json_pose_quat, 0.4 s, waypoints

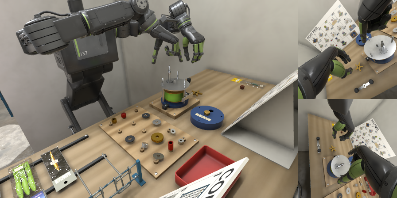R 454 153 199, 0 0 -100, 65 76 0, 66, tips 15 -10 124, 15 101 125, 6 43 75, -10 40 66, -21 40 59. L 467 292 173, 0 0 -100, -100 10 0, 20, tips 15 -29 124, 24 -64 125, 6 -64 125, -10 -40 66, -21 -39 60. Base. Camera 919 -343 408, -67 55 -49, 66 75 -7
{"right": {"position": [0.454, 0.153, 0.199], "rotation": [0.002, -0.344, -0.939, -0.001], "gripper": 0.066, "thumb": [0.015, -0.010, 0.124], "index": [0.015, 0.101, 0.125], "middle": [0.006, 0.043, 0.075], "ring": [-0.010, 0.040, 0.066], "little": [-0.021, 0.040, 0.059]}, "left": {"position": [0.467, 0.292, 0.173], "rotation": [0.003, -0.672, 0.741, 0.000], "gripper": 0.020, "thumb": [0.015, -0.029, 0.124], "index": [0.024, -0.064, 0.125], "middle": [0.006, -0.064, 0.125], "ring": [-0.010, -0.040, 0.066], "little": [-0.021, -0.039, 0.060]}, "base": [0.000, 0.000, 0.000]}

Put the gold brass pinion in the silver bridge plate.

{"right": {"position": [0.443, 0.083, 0.200], "rotation": [0.002, -0.368, -0.930, -0.001], "gripper": 0.039, "thumb": [0.015, 0.008, 0.117], "index": [0.016, 0.079, 0.108], "middle": [0.006, 0.043, 0.074], "little": [-0.022, 0.040, 0.058]}, "left": {"position": [0.466, 0.292, 0.173], "rotation": [0.002, -0.596, 0.803, 0.001], "thumb": [0.014, -0.029, 0.124], "middle": [0.006, -0.065, 0.126], "ring": [-0.010, -0.040, 0.065]}}
